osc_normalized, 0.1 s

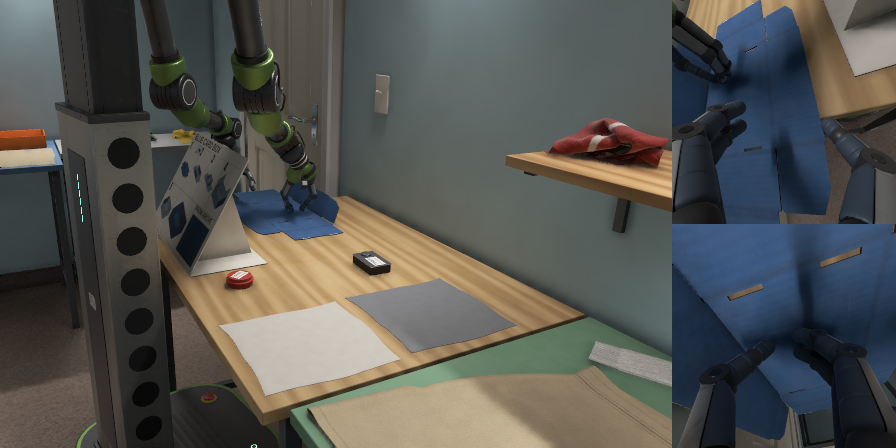R 489 156 27, 2 25 -97, -92 38 8, 18, tips 0 -18 145, 12 17 147, -12 17 147. L 371 318 52, 5 -73 -68, -84 34 -42, 83, tips 0 51 145, 12 -49 147, -12 -50 147. Base. Camera -481 -1243 537, 60 74 -32, 78 -62 3

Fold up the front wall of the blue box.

[-0.005, 0.034, 0.000, 0.038, 0.000, 0.001, 0.70, 0.000, 0.000, 0.000, 0.000, -0.008, 0.000, 0.000, 0.000, 0.000, -0.003, -0.002, -0.026, -0.006, 0.000, -0.001, -0.33, 0.000, 0.000, 0.000, 0.000, 0.000, 0.000, 0.000, 0.000, 0.000, 0.000, 0.000, 0.000]
